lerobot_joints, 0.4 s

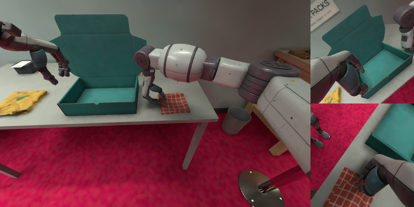R joints 117 24 -87 82 80 -96 -29, 776 -87 39, -3 -71 -71, 4 71 -71, 16, tips 22 40 153, 30 76 154, 6 76 154. L joints 122 71 -71 115 76 -75 34, 712 337 248, 1 0 -100, -98 18 -1, 39, tips 21 -28 154, 30 -88 155, 6 -88 154. Torso joints 334. Base. Head -5 42. Camera 248 -7 490, 74 -7 -67, -9 -100 0
{"right_j1.pos": 117.0, "right_j2.pos": 23.8, "right_j3.pos": -87.3, "right_j4.pos": 82.5, "right_j5.pos": 80.0, "right_j6.pos": -96.1, "right_j7.pos": -29.0, "right_grip.pos": 13, "right_thumb_x.pos": 21.8, "right_thumb_y.pos": 39.8, "right_thumb_z.pos": 153.3, "right_index_x.pos": 29.8, "right_index_y.pos": 76.2, "right_index_z.pos": 154.2, "right_middle_x.pos": 5.6, "right_middle_y.pos": 76.1, "right_middle_z.pos": 154.4, "left_j1.pos": 121.8, "left_j2.pos": 71.1, "left_j3.pos": -70.9, "left_j4.pos": 115.3, "left_j5.pos": 76.2, "left_j6.pos": -74.8, "left_j7.pos": 34.3, "left_grip.pos": 33, "left_thumb_x.pos": 21.1, "left_thumb_y.pos": -28.2, "left_thumb_z.pos": 153.6, "left_index_x.pos": 30.2, "left_index_y.pos": -87.8, "left_index_z.pos": 154.6, "left_middle_x.pos": 5.6, "left_middle_y.pos": -88.0, "left_middle_z.pos": 154.4, "t1.pos": 333.9, "forward.pos": 0.0, "left.pos": 0.0, "turn_left.pos": 0.0, "pan.pos": -5.1, "tilt.pos": 42.1}

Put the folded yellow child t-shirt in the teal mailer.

{"right_j1.pos": 114.9, "right_j2.pos": 27.4, "right_j3.pos": -81.5, "right_j4.pos": 85.3, "right_j5.pos": 83.7, "right_j6.pos": -90.6, "right_j7.pos": -30.2, "right_grip.pos": 13, "right_thumb_x.pos": 21.8, "right_thumb_y.pos": 39.9, "right_thumb_z.pos": 153.3, "right_index_x.pos": 29.8, "right_index_y.pos": 76.8, "right_index_z.pos": 154.3, "right_middle_x.pos": 5.6, "right_middle_y.pos": 76.2, "right_middle_z.pos": 154.4, "left_j1.pos": 121.8, "left_j2.pos": 71.1, "left_j3.pos": -70.9, "left_j4.pos": 115.3, "left_j5.pos": 76.2, "left_j6.pos": -74.8, "left_j7.pos": 34.3, "left_grip.pos": 33, "left_thumb_x.pos": 21.2, "left_thumb_y.pos": -28.2, "left_thumb_z.pos": 153.7, "left_index_x.pos": 30.2, "left_index_y.pos": -87.5, "left_index_z.pos": 154.6, "left_middle_x.pos": 5.7, "left_middle_y.pos": -87.7, "left_middle_z.pos": 154.4, "t1.pos": 333.9, "forward.pos": -0.1, "left.pos": 0.1, "turn_left.pos": 0.0, "pan.pos": -5.2, "tilt.pos": 41.9}
